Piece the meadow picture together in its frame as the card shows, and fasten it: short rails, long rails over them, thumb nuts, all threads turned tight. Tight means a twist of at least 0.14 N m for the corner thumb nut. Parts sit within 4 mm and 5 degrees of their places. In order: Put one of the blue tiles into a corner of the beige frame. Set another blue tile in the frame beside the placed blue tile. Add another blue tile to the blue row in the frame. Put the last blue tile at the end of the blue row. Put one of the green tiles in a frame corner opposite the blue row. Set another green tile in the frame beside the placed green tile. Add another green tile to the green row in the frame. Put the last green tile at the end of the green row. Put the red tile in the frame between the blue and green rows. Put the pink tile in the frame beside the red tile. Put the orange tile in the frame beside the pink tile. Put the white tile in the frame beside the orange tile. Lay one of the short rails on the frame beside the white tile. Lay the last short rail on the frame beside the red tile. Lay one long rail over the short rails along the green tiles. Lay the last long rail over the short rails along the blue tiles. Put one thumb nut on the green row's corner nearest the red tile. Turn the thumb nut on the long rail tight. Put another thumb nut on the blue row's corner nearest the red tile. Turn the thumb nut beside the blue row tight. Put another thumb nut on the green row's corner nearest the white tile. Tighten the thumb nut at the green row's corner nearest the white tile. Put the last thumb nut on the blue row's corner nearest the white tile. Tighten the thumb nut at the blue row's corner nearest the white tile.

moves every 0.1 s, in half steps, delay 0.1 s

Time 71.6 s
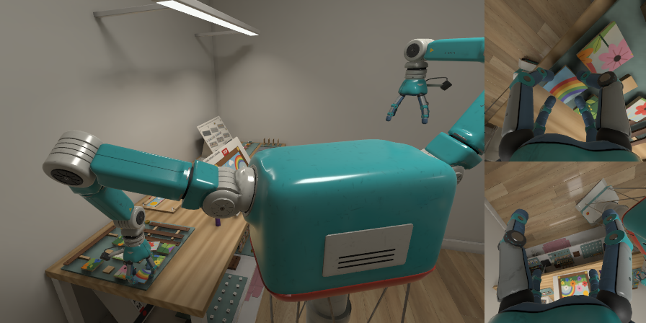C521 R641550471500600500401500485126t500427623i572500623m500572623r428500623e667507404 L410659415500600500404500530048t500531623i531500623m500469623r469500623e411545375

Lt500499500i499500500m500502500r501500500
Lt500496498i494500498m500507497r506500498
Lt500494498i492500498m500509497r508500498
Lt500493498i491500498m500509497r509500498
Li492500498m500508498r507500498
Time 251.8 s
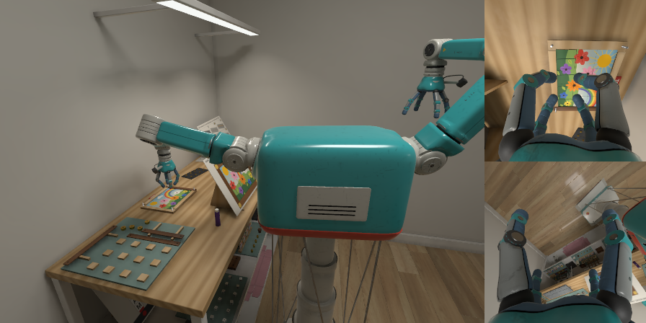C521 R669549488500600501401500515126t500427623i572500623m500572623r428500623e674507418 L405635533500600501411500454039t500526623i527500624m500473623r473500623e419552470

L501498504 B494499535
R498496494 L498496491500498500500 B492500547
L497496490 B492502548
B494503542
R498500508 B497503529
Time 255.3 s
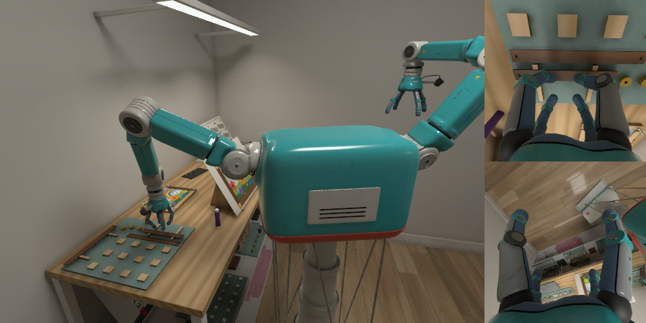C521 R659550503500600500400500498126t500427623i572500623m500572623r428500623e676507433 L411653473500600499412500453039t500526623i527500624m500473623r473500623e422536439

L500526496
L499512498
L500502500501502502500
hold
hold
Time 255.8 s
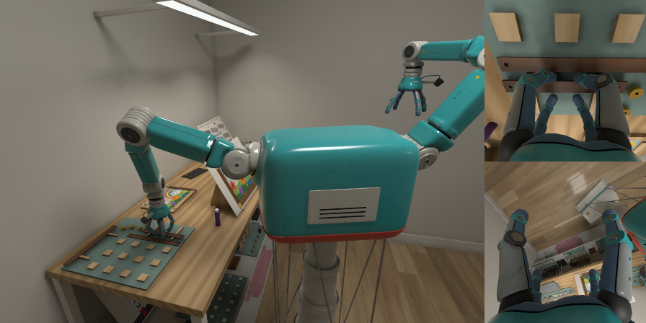C521 R659550503500600500400500498126t500427623i572500623m500572623r428500623e676507433 L410659472500600500411500453039t500526623i527500624m500473623r473500623e419542439

Lt500496500i495500500m500504500r505500500
Lt500490500i494500500m500511500r511500500
hold
Lt500495501i494500500m500506500r506500500
Lt500499500i497500499m500502499r503500499
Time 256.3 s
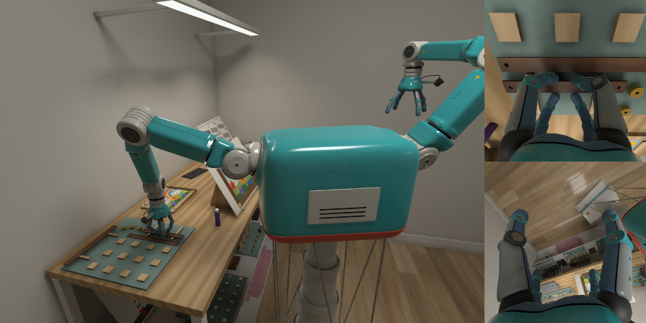C521 R659550503500600500400500498126t500427623i572500623m500572623r428500623e676507433 L411659472500600500411500454026t500519623i522500624m500480624r480500624e419542439

Lt500496497i493500496m500507496r507500496
Lt500493496i489500494m500511494r511500494
Li489500495m500511495
hold
hold
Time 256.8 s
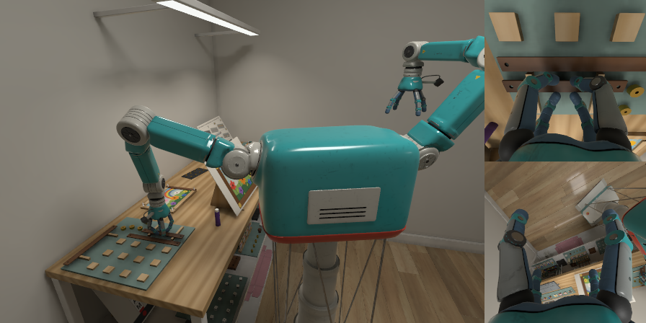C521 R659550503500600500400500498126t500427623i572500623m500572623r428500623e676507433 L411659472500600500411500454025t500519623i521500623m500480623r480500623e419541439

L499478498
L498452501
L495422512
L492408527
L479414553
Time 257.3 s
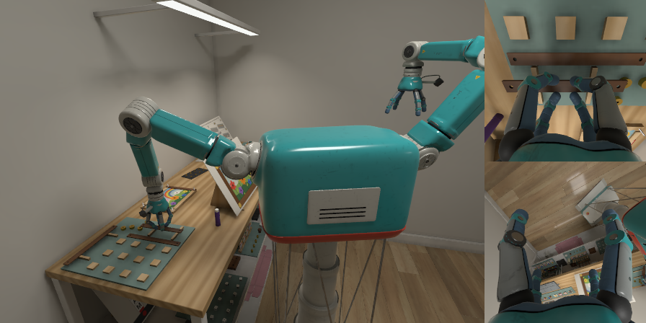C521 R659550503500600500400500498126t500427623i572500623m500572623r428500623e676507433 L410650473499600500411499454025t500519623i521500623m500481623r481500623e423533439

L469432579
L461462598499502498500
L455484608
L455496608
L453498609503500501500e454650524
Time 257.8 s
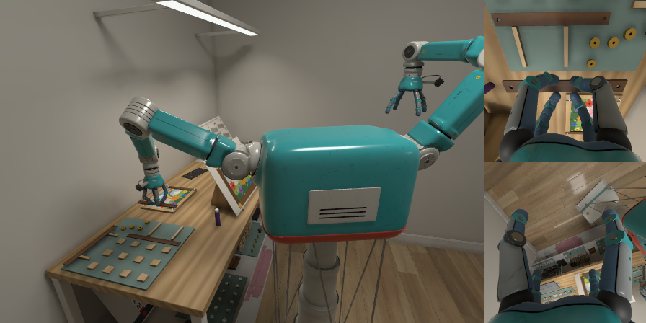C521 R659550503500600500400500498126t500427623i572500623m500572623r428500623e676507433 L402635495500600499411500455025t500519623i521500623m500481623r481500623e420539440

L454506606e474644556
Re500500500 L458520606e497630584
L467544588
L475562562498502501500
L486562533
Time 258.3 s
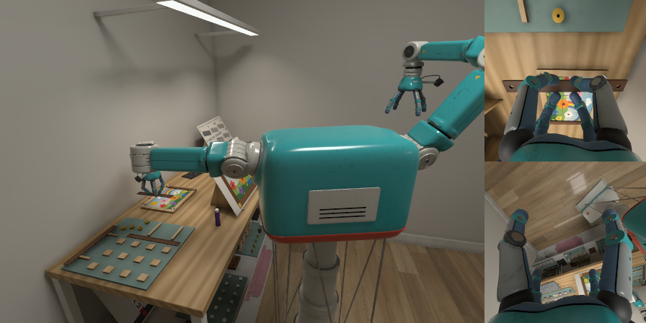C521 R659550503500600500400500498126t500427623i572500623m500572623r428500623e676507433 L391640523501600500411501455025t500519623i521500623m500481623r481500623e415575455

L494550510
L497526499
L498508497
hold
hold
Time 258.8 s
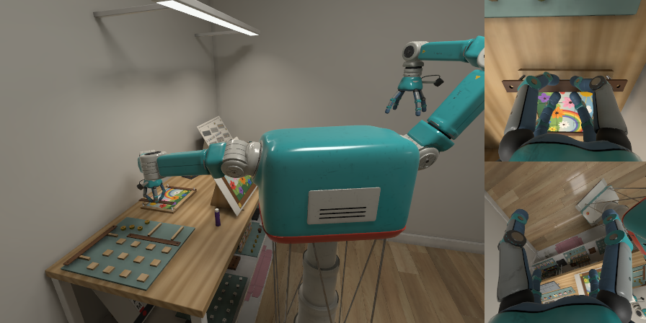C521 R659550503500600500400500498126t500427623i572500623m500572623r428500623e676507433 L389651527500600500410500456025t500519623i521500623m500481623r481500623e418583463

L500498500
hold
hold
hold
L501504502501500502500
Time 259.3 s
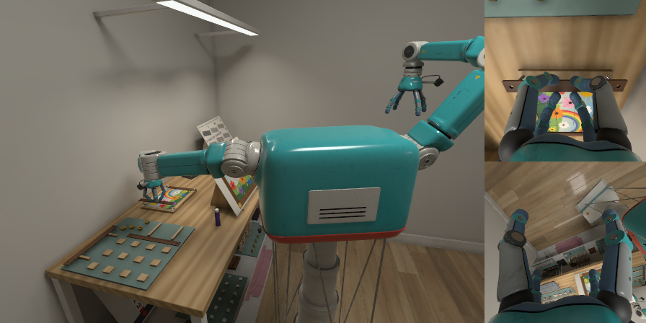C521 R659550503500600500400500498126t500427623i572500623m500572623r428500623e676507433 L389651527500600500410500456025t500519623i521500623m500481623r481500623e418583463

L500512504502502503500
L501518502
L500516500
L499512498
L499510498
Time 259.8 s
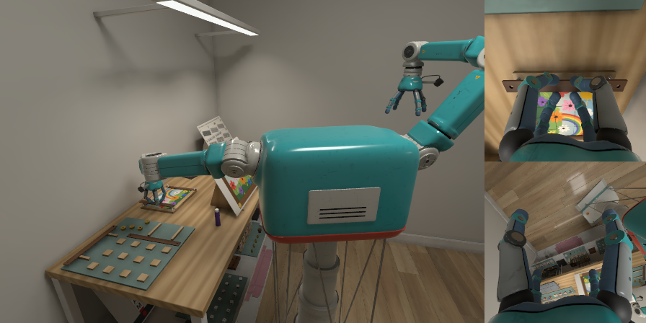C521 R659550503500600500400500498126t500427623i572500623m500572623r428500623e676507433 L389655528499600500410499457025t500519623i521500623m500481623r481500623e419585463

L501512497
L500518500
L498518501
L500512500
L501506497
